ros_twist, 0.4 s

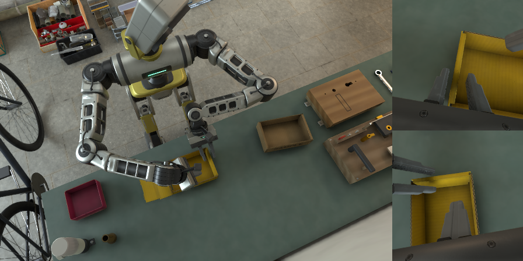R 500 23 93, -6 54 -84, 99 11 0, 0. L 440 91 57, 64 5 -77, 0 -100 -7, 29. Base. Camera 740 -30 1081, -38 10 -92, 33 94 -4

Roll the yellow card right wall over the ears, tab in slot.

right_twist: {linear: {x: -0.035, y: -0.180, z: 0.001}, angular: {x: -0.06, y: 0.01, z: -0.67}}
right_gripper: {position: 0.000}
left_twist: {linear: {x: 0.004, y: -0.014, z: 0.064}, angular: {x: -0.20, y: 0.12, z: -0.50}}
left_gripper: {position: 0.018}
cmd_vel: {linear: {x: 0.000, y: 0.000}, angular: {z: 0.000}}
